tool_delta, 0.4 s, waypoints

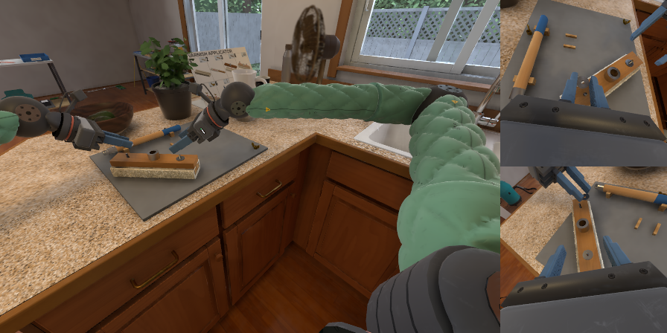R -199 285 531, -82 57 3, 4 0 100, 70. L -368 300 555, 59 59 55, 68 1 -74, 23. Base. Camera 407, 0 57 82, 100 0 0

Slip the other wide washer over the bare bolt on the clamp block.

R500500500 L473512477501500499498 B500500500
